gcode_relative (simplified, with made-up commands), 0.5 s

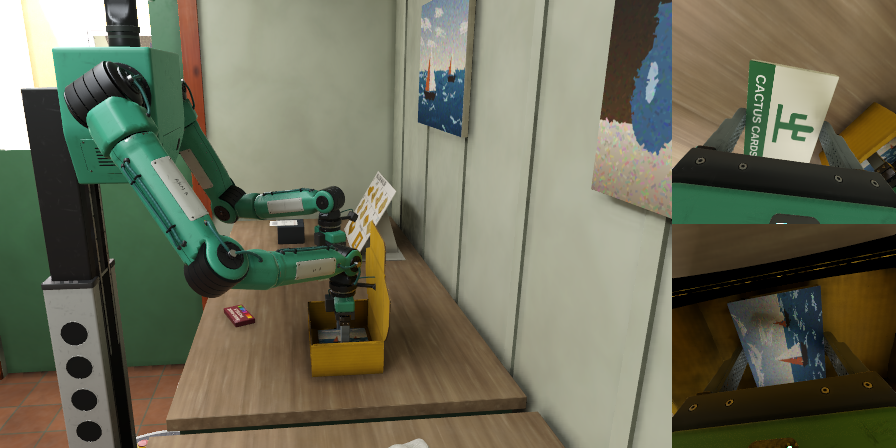R 557 -136 22, -1 0 -100, 0 -100 0, 92. L 546 114 117, 0 0 -100, 42 -91 0, 88. Base. Camera 433 -1350 668, 9 96 -27, 100 -9 -1

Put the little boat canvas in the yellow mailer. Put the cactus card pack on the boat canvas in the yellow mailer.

T1 G91 G1 X0.2 Y0.4 Z-1.5 A0.0 B0.2 C0.1 S110.0
T2 G91 G1 X0.0 Y0.0 Z0.0 A0.0 B0.0 C0.0 S83.7
